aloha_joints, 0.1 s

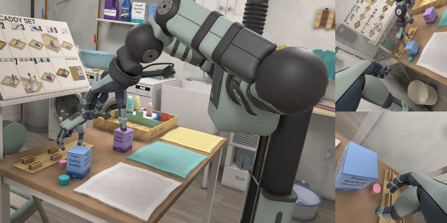R joints 113 5 20 86 -1 2 -39, 586 -63 70, 0 0 -100, 80 60 0, 43, tips 13 12 105, 20 67 105, 5 67 106, -8 34 55. L joints 142 79 65 126 68 -17 -76, 409 277 285, 0 0 -100, -76 64 0, 81, tips 13 10 103, 18 -89 104, 3 -89 105, -11 -90 102. Torso joints 753. Base. Camera 309 889 480, -4 -97 -25, -99 1 12
[2.486, 1.382, 1.131, 2.192, 1.192, -0.298, -1.321, 1.00, 0.013, 0.010, 0.103, 0.018, -0.089, 0.104, 0.003, -0.089, 0.105, -0.011, -0.090, 0.102, 1.971, 0.093, 0.356, 1.500, -0.026, 0.033, -0.681, 0.53, 0.013, 0.012, 0.105, 0.020, 0.067, 0.105, 0.005, 0.067, 0.106, -0.008, 0.034, 0.055, 0.753, 0.000, 0.000, 0.000]

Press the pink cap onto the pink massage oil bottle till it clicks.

[2.486, 1.382, 1.131, 2.191, 1.192, -0.298, -1.321, 1.00, 0.013, 0.010, 0.103, 0.018, -0.089, 0.104, 0.003, -0.089, 0.105, -0.011, -0.090, 0.102, 1.943, 0.081, 0.344, 1.424, -0.087, -0.054, -0.759, 0.52, 0.013, 0.012, 0.105, 0.020, 0.067, 0.105, 0.005, 0.067, 0.106, -0.008, 0.034, 0.056, 0.753, 0.000, 0.000, 0.000]
